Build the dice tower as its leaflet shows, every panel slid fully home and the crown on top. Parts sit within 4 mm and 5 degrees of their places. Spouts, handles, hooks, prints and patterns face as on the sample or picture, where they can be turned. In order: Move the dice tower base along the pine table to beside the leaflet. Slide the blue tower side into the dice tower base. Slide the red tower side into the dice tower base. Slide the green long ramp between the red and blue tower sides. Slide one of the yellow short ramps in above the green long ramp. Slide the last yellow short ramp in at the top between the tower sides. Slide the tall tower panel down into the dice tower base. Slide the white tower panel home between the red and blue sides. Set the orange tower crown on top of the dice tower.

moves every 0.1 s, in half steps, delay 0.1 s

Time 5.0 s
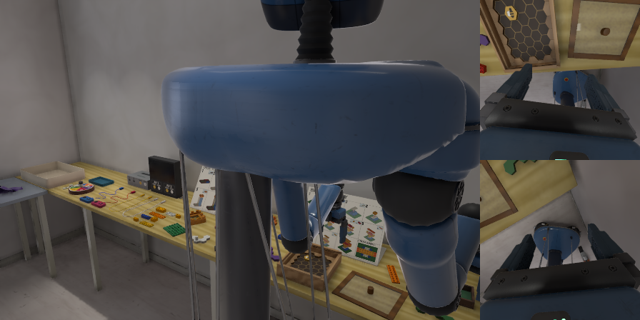C515 R662651458502600502561501420094e606610402 L593658548503600502565500424094e547624486

hold
B501501502
B504503508
B508506516
B513509524
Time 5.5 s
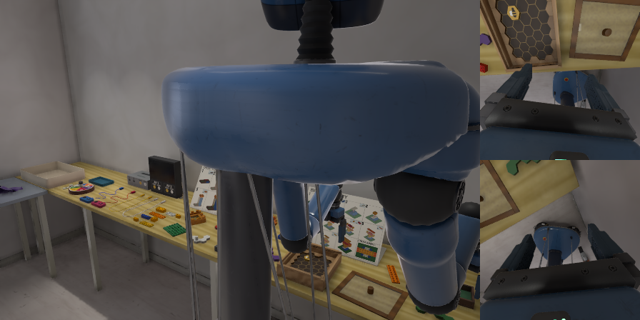C515 R662651463502600503563501422094e607610405 L590658551503600502567500426094e546624488

B517512531
R502502506 B520515538
B522518544
B525520550
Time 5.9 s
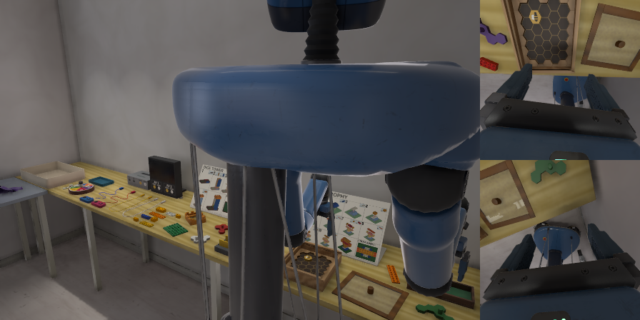C515 R661651491501600503572501431094e613610423 L578658569502600502577500436094e542624498

B528522554
B530524559
B531525562
B532526565
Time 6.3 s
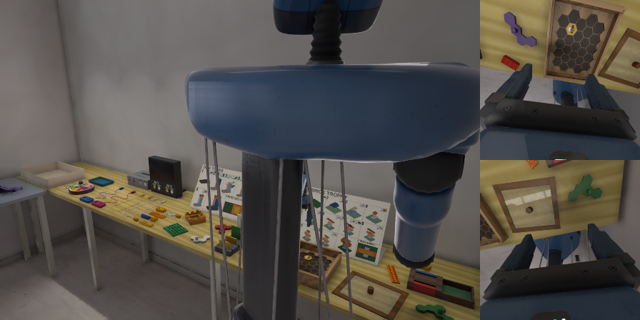C515 R653651523501600503582501443094e617610452 L559658587502600503586500449094e535624513

B533527566
B533527567
B533527566
B532526565
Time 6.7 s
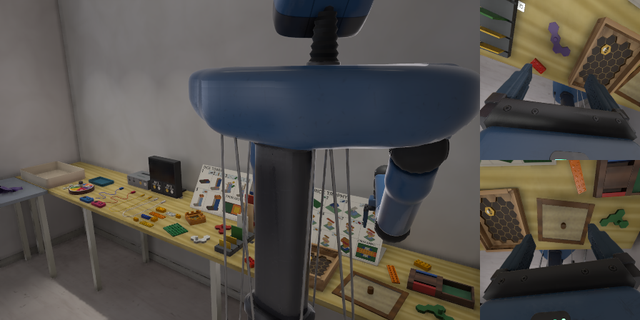C515 R634651567500600503593501464094e616610485 L527658607501600503595500470094e522624528

B532526563
B530524560
B528522555
B525520550
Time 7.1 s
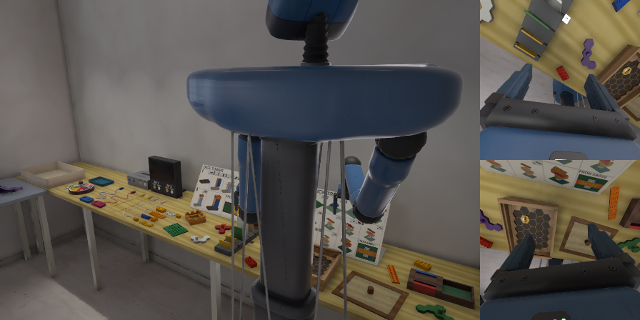C515 R612651597500600503598501481094e609610514 L500658618501600503599500487094e509624539

B523518545
B520515539
B516512532
B513510525
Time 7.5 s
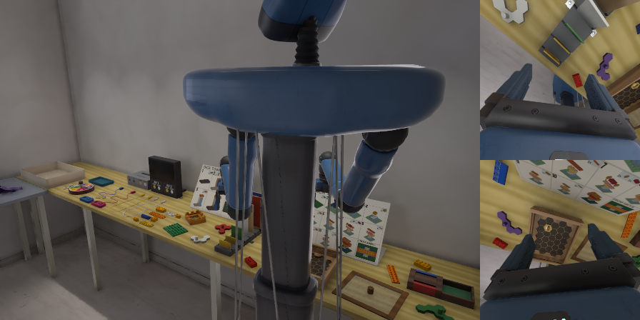C515 R597651613500600503600501491094e601610533 L483658622501600503600500498094e499624545

L502496496 B509507518
B505503510
hold
hold
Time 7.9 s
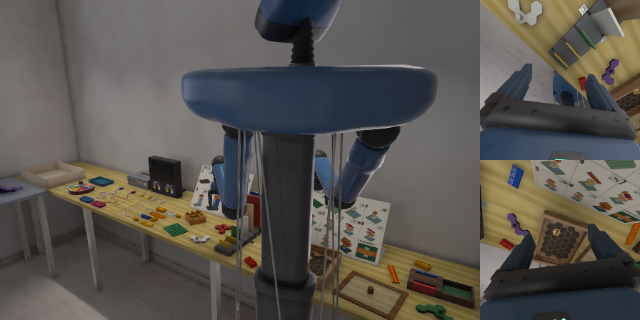C515 R591651617500600503600501495094e598610538 L478658622500600503600500501094e496624547

hold
hold
hold
hold
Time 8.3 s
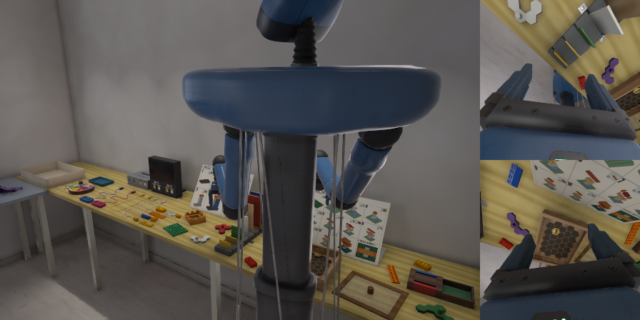C515 R592651617499600503600501495094e598610538 L478658622500600503600500501094e496624546

R498504501 L498504501
R502514499e500514500 L500514500e500514500
R500530497e500532500 L500528497e500532500
R500544497e500542500 L502542499e502542499
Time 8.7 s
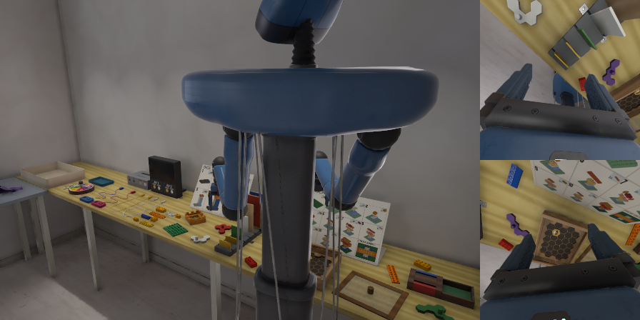C515 R592656617499600503600501495094e598613538 L478663622500600503600500501094e496627546

R500550500e500542497 L500552500e500542497
R501546502e500540500 L500548500e500540497
R500538503e500540500 L500540500e500540500
R500536500e500540500 L500536500e500540500
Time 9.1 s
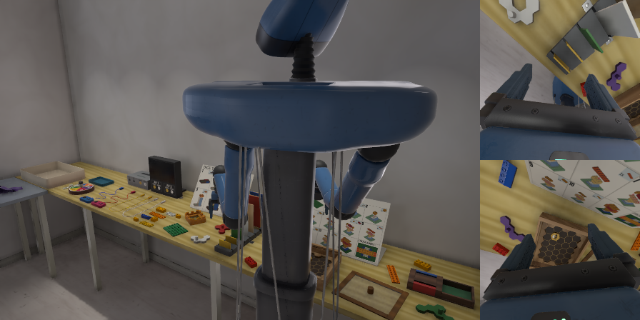C515 R592665617499600503600501495094e598622537 L478672622500600503600500501094e496636546

R499536498e500540500 L500536500e500540500
R500532500e500540500 L500530500e500540503
R500518500e500530503 L502518499e500532503
L500506500
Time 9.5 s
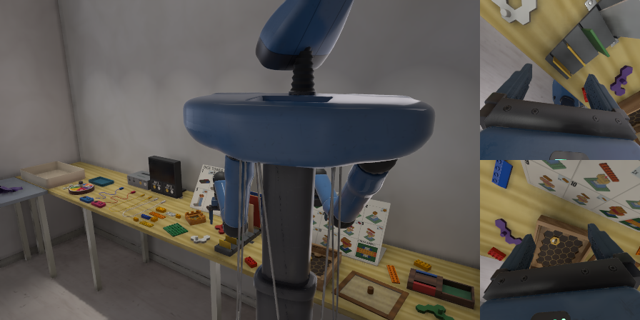C515 R592672617499600503600501495094e598630538 L478679622500600503600500501094e496644546

hold
hold
hold
R518506491500508497460
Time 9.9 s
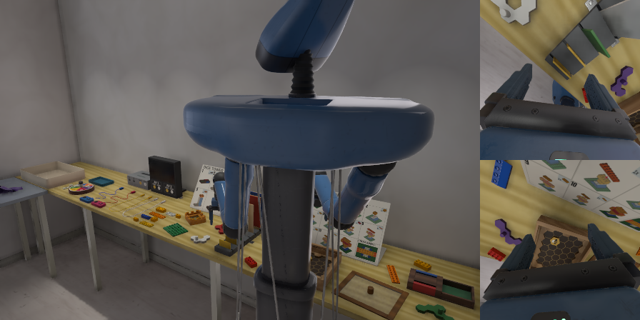C515 R592672617499600503600501495094e598630538 L478679622500600503600500501094e496644547

R538510481502518493460
R558514471504526489460
R572518466505530486500
R578518464506534485460
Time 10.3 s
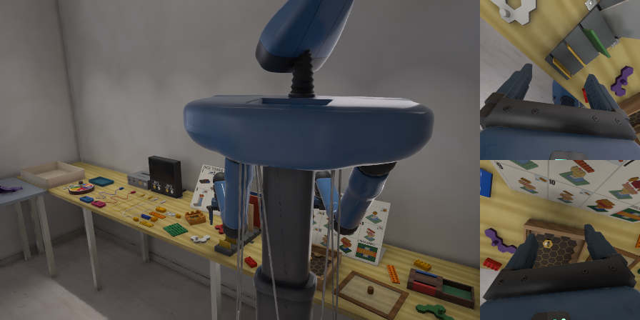C515 R604675612507600505597494477068e601635531 L478679622500600503600500501094e496644547

R579518461506534485464
R579518461506534485500
R577518463506534485500
R576518461506534485500
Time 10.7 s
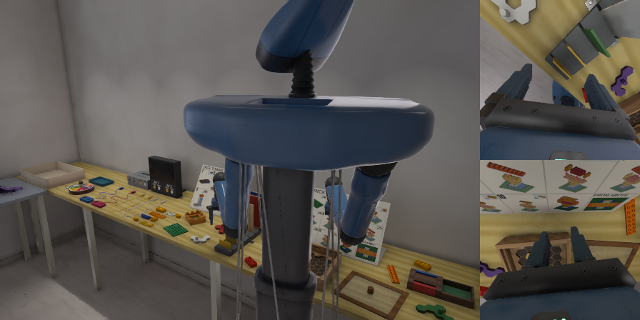C515 R621679603520598507586486452032e605640522 L478679622500600503600500501094e496644547

R577518460506534485500
R577516460506534485500
R576516458506534485500
R575516459506534485500
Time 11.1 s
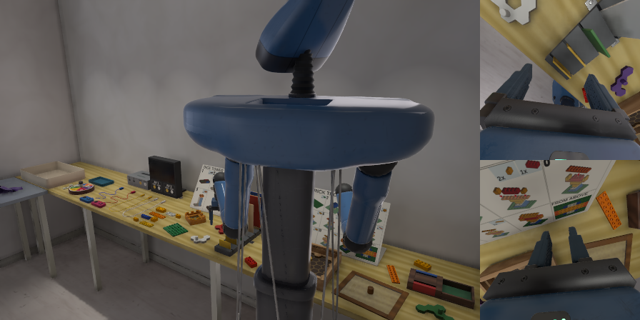C515 R638682594532595505569481430032e607643514 L478679622500600503600500501094e496644547

R576516458506534485500
R576514458506534485500
R575514457505534484500
R577516455505534484500
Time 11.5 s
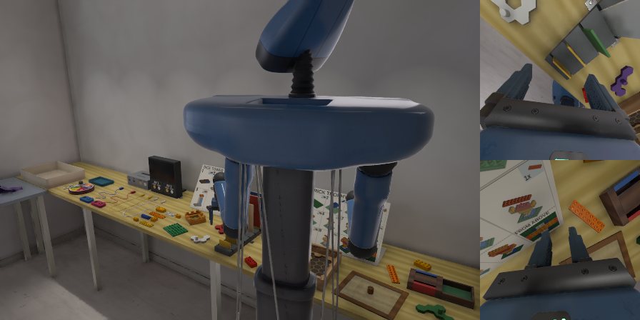C515 R655686585543590499546478414032e609644509 L478679622500600503600500501094e496644547

R577516455506532485500
R575514457506532485500
R574514455506534485500
R575514454506534485500
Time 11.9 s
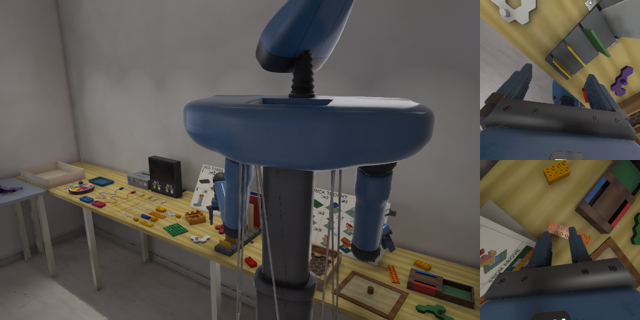C515 R672690575551585492520479404032e612645506 L478679622500600503600500501094e496644547

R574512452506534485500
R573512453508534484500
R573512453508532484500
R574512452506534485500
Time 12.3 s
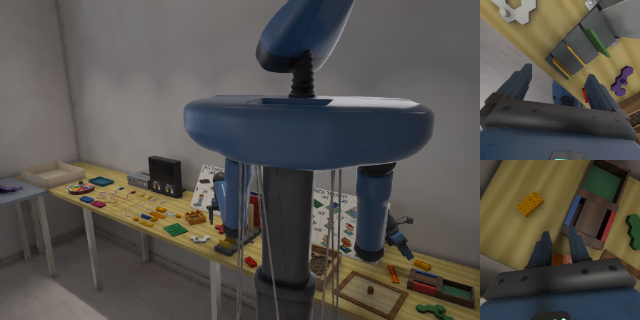C515 R688693565557580482492484402032e615644506 L478679622500600503600500501094e496644547

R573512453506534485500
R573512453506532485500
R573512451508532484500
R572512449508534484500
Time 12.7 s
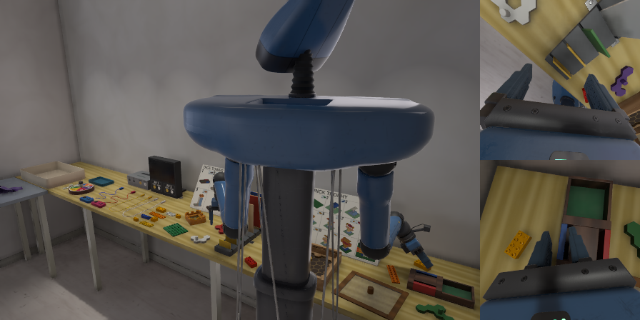C515 R705696554560575471466491406032e621643508 L478679622500600503600500501094e496644547

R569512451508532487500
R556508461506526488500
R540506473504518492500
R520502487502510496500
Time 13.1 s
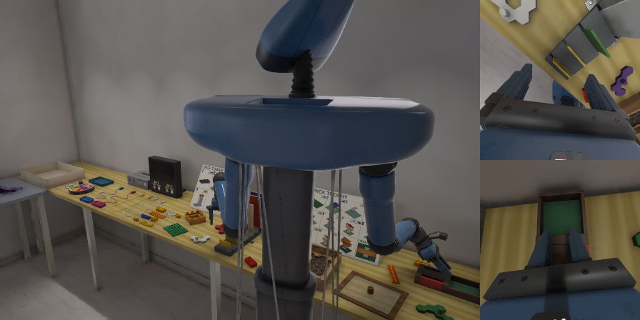C515 R718698545559571462446500416032e628640511 L478679622500600503600500501094e496644547

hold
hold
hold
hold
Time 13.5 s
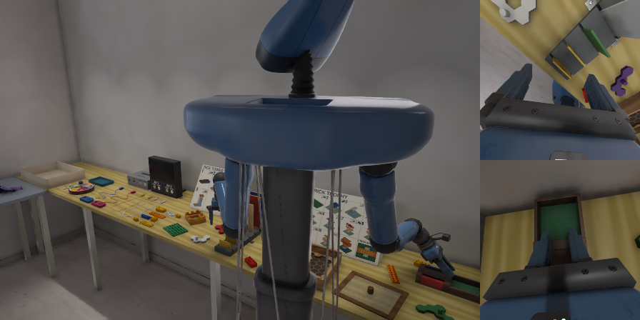C515 R718698545559571462446500416032e629640511 L478679622500600503600500501094e496644547

B499497504
B496488517
B492476534
L504496495 B489466548
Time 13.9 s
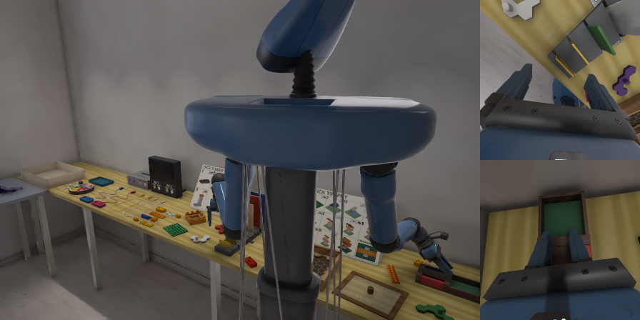C515 R718698551561571465450500413032e631640512 L474680616500600503600499506094e497644541

B488462554
B489464551
B491471542
B494482527
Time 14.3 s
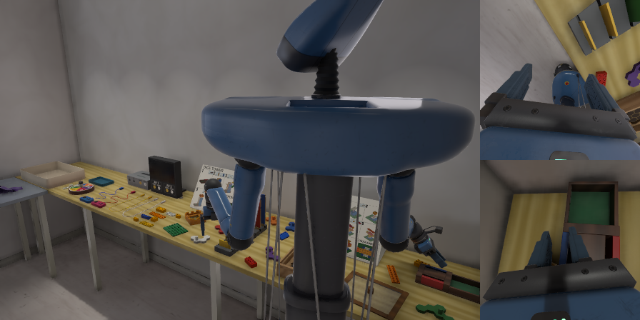C515 R721698565566571475464500407032e639640515 L470678592499600504598500521094e502644523

R494498505
hold
hold
hold
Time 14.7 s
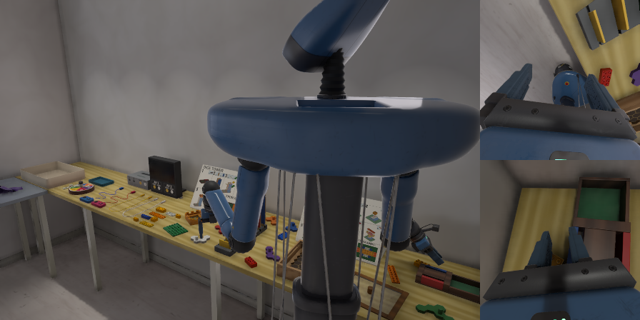C515 R719698568566571476466500406032e640640516 L468679591500600503597500523094e503644521

hold
hold
hold
hold
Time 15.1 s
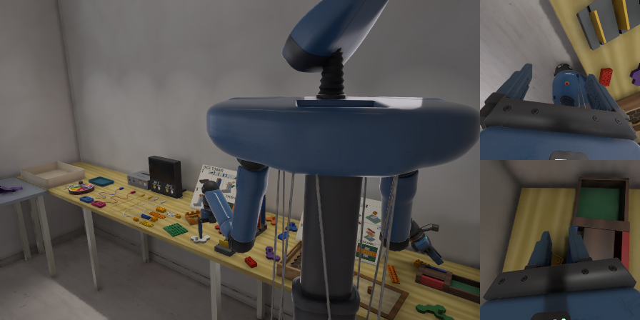C515 R720698568566571476466500406032e640640515 L469679591499600503597500523094e503644521

hold
hold
R502486486498504501500
R509476468500510503500
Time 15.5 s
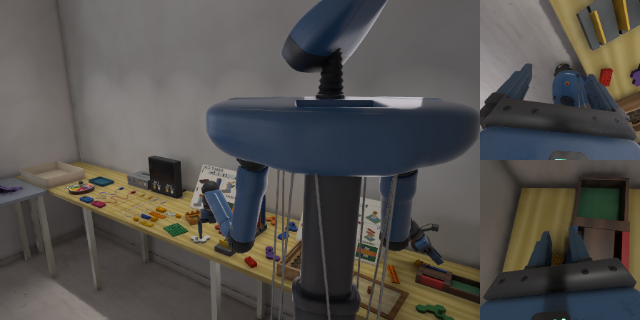C515 R719697567566571474465499406032e640640515 L468679591500600503597500523094e503644521

R518474454498518504500
R525478446497524502500
R537494453500526500500
R543514461500526497500
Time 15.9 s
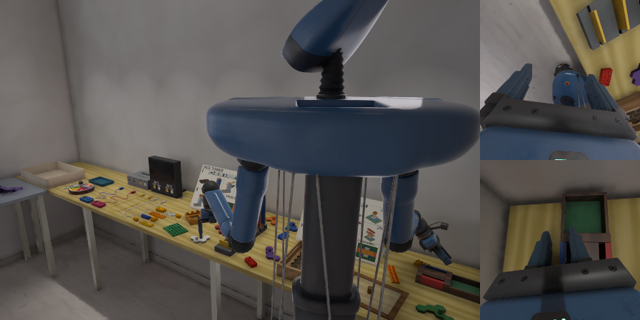C515 R726694555559572463448498415032e643640514 L468679591500600503597500523094e503644521

R540522473502522496500
R529522486502514496500
R515514494500506497500
hold
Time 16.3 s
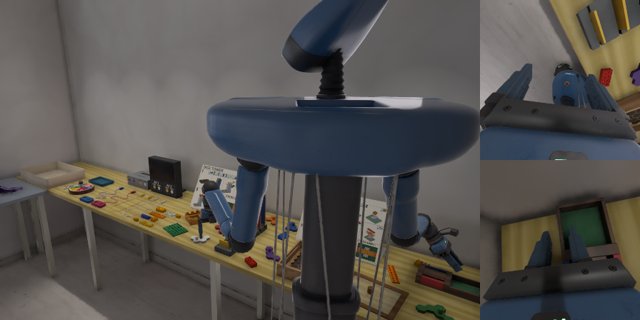C515 R732697553557571458440500420032e649636518 L468679591499600503597500523094e503644521

hold
hold
R505522494
R513544490500502500500
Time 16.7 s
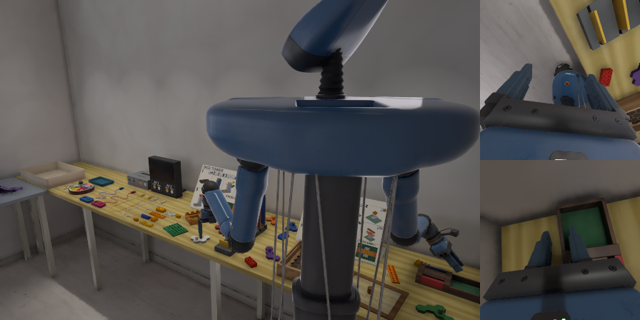C515 R732701552557571458440500420032e649636518 L468679591500600503597500523094e503644521

R514552489
R514546492
R506528495
R502508499
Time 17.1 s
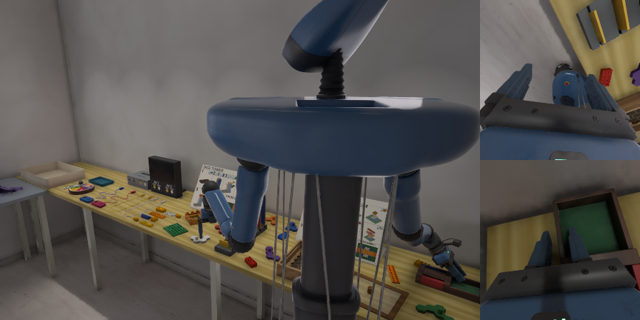C515 R735709550556571457439500420032e654633521 L468679591499600503597500523094e503644521

hold
R500498500500500500468
hold
hold
hold
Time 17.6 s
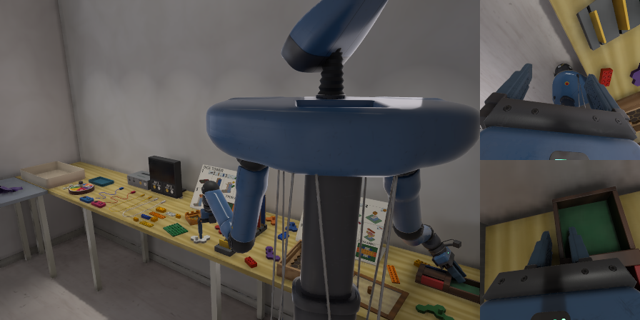C515 R735709550556571457439500420032e654633521 L468679591500600503597500523094e503644521

hold
R499498498
hold
hold
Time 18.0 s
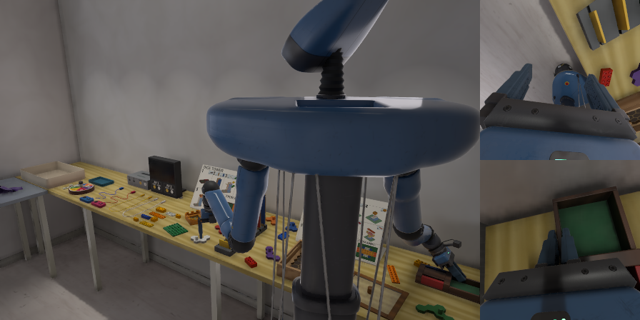C515 R735708550557570457439500420006e654633521 L468679591500600503597500523094e503644521

hold
hold
hold
hold
R496490501
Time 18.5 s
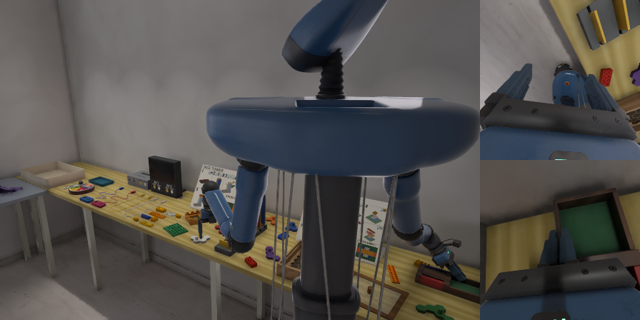C515 R734708550557570457439500420008e653633521 L468679591500600503597500523094e503644521

R492476503
R487456510502502503500
R478444514505506504500
R468448514514516505500
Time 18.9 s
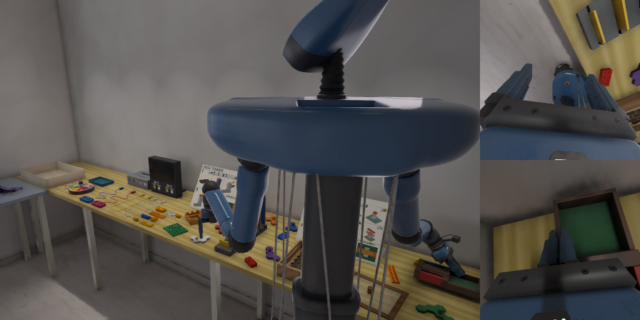C515 R732700552555572458438501422008e650636518 L469679591499600503597500523094e503644521

R462456513521524504500
R460464513523526508500
R461466514524528509500
R461468514524528509500
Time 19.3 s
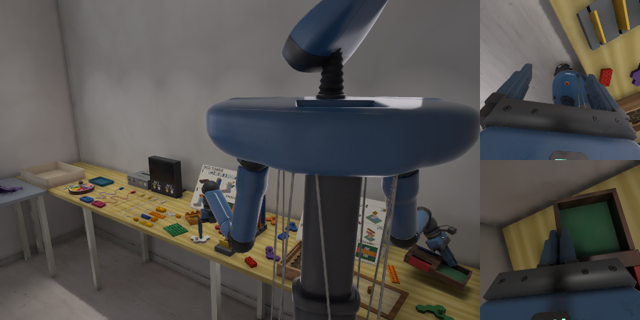C515 R723692555544581461424511436008e647638516 L468679591499600503597500523094e503644521

R461470514525528506500
R461472514525528506500
R460474517526526508500
R462476519526526508500
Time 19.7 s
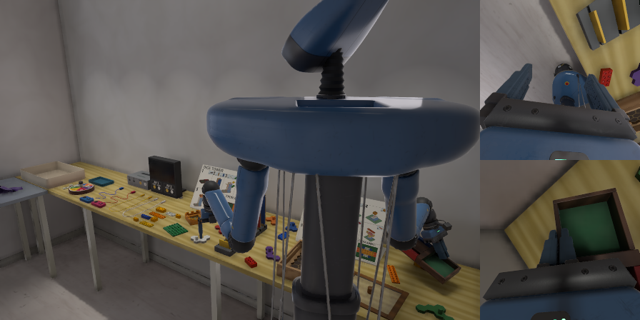C515 R713686559532590471411518459008e645639514 L468679591499600503597500523094e503644521

R463478517526526508500
R463482517526526508500
R463486517526526508500
R464488519526526508500
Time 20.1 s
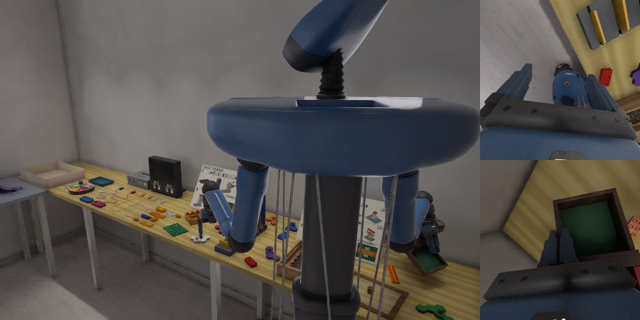C515 R706683563524596482404520478008e643640512 L468679591499600503597500523094e503644521

R463488517526526508500
R463490517524526509500
R463492517526526511500
R463490517524528512500
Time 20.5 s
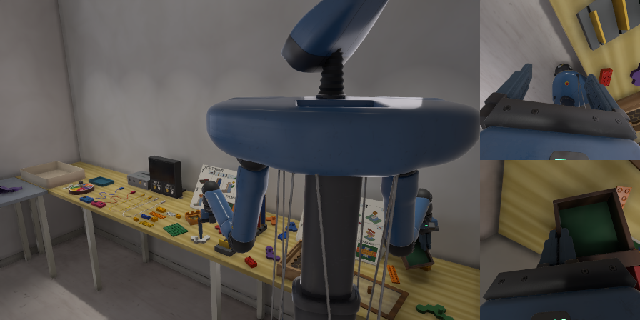C515 R698681567515599497401516502008e640642508 L468679591499600503597500523094e503644521

R462490516522528513500
R460490517522528513500
R462490519521528514500
R460488520519528516500
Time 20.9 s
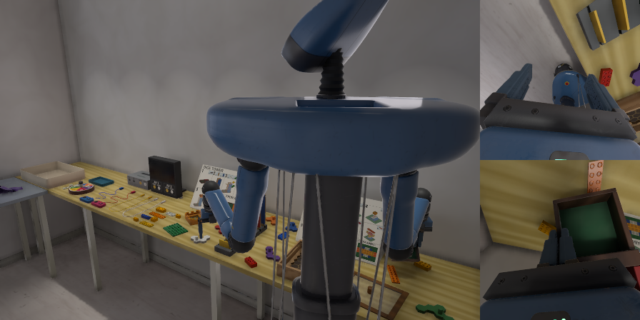C515 R690679571507599510403504526008e638644505 L468679591499600503597500523094e503644521

R460486520518528517500
R462486519516528518500
R460484517514528519500
R460482517514528519500
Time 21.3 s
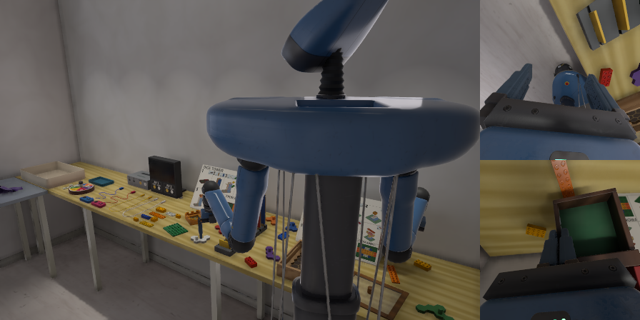C515 R680676576496597522414486548008e636644503 L468679591499600503597500523094e503644521

R462480519513528520500
R463478520511528522500
R463476520511528522500
R462476519512528523500
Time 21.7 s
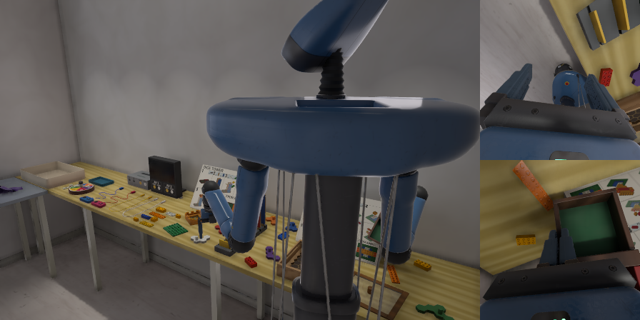C515 R673672579487595530427471562008e635645502 L468679591499600503597500523094e503644521

R462474519511528524500
R463472517508526524500
R463468517506526525500
R463466517506526525500
